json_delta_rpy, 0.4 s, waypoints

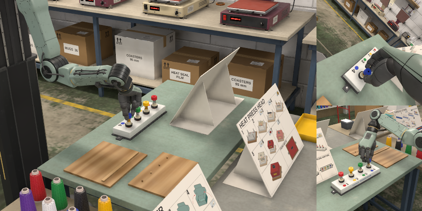R 467 127 97, 0 0 -100, -30 95 0, 22, tips 19 36 149, 31 77 150, 9 76 150, -14 48 79. Base. Camera 1587 -1248 988, -52 74 -43, 82 57 -2

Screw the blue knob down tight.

{"arm": {"position": {"x": -1.1, "y": -0.7, "z": -0.7}, "rotation": {"roll": 0.0, "pitch": 0.1, "yaw": -22.9}, "grip": 0.04, "thumb": {"thumb_x": 1.1, "thumb_y": 11.2, "thumb_z": -3.1}, "index": {"index_x": -1.0, "index_y": -6.9, "index_z": -2.2}, "middle": {"middle_x": -1.0, "middle_y": -5.8, "middle_z": -3.2}, "ring": {"ring_x": 0.0, "ring_y": 0.0, "ring_z": -4.8}}, "base": {"forward": 0.1, "left": -0.1, "turn_left": 0.0}}
